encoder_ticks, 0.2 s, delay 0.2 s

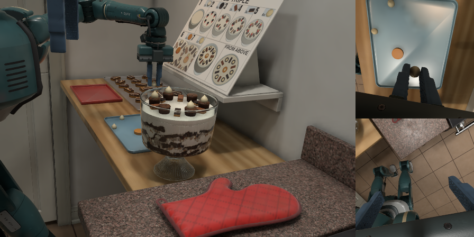R joints 159 61 -110 111 -43 116 -125, 280 -281 395, 0 1 -100, 0 -100 -1, 110. L joints 118 58 -112 102 -76 89 -39, 452 302 173, 0 0 -100, 98 18 0, 17. Torso joints 399. Camera 391 -878 487, 12 93 -35, 99 -10 7
3855,2738,794,3306,1555,3363,626,110,3388,2709,772,3207,1185,3061,1607,17,399

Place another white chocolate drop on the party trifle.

3854,2739,793,3307,1554,3363,626,110,3392,2535,836,3099,1257,3099,1583,15,400
